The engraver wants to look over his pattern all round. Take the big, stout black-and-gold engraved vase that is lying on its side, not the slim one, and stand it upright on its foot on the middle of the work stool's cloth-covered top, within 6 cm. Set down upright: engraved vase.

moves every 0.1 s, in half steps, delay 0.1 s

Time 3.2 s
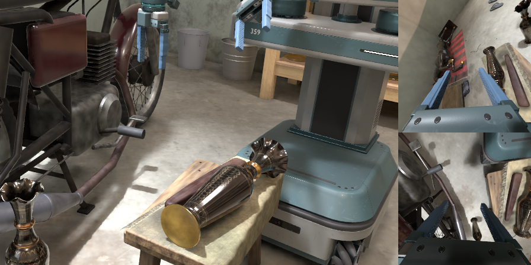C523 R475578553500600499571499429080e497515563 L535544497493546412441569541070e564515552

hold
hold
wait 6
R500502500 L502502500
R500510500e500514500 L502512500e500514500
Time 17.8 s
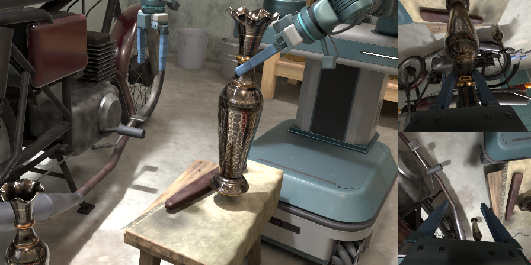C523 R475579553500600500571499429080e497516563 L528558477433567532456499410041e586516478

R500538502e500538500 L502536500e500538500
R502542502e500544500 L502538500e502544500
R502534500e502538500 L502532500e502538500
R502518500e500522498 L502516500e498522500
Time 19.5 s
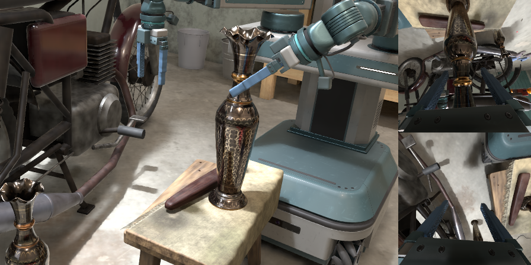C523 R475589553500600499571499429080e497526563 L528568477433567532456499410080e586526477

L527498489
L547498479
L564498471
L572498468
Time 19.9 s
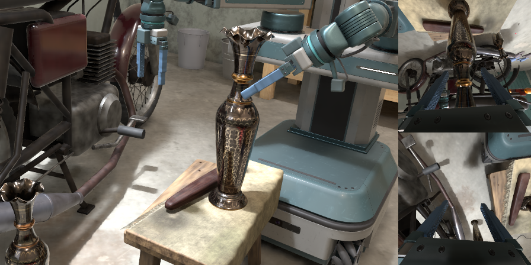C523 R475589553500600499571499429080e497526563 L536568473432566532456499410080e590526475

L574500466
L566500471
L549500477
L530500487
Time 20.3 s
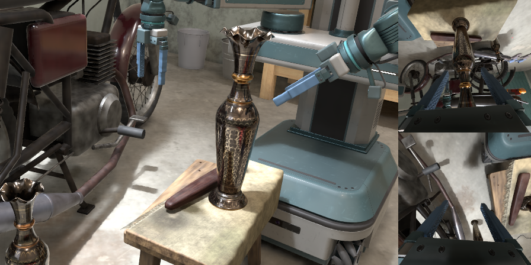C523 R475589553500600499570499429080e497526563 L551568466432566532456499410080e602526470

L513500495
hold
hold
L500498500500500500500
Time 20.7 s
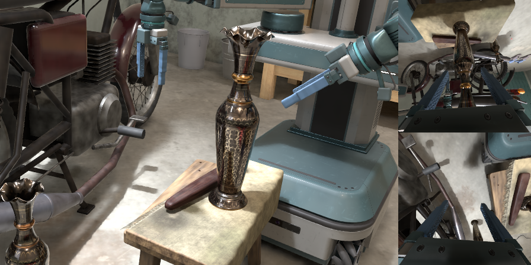C523 R475589553500600499571499429080e497526563 L553568465433567532456499410080e605526469

hold
hold
hold
hold
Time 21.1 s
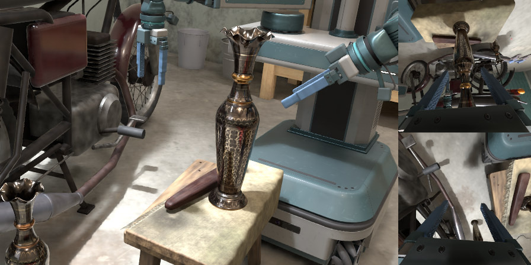C523 R475589553500600499571499429080e497526563 L553568465433567532456499410080e605526468

hold
hold
hold
hold
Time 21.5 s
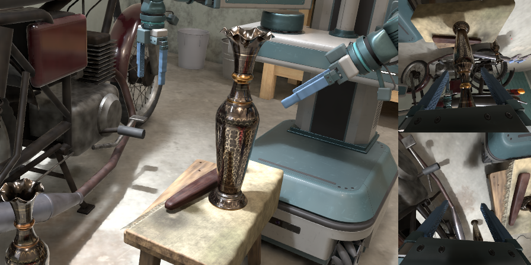C523 R475589553500600499571499429080e497526563 L553568465433567532456499410080e605526468

done
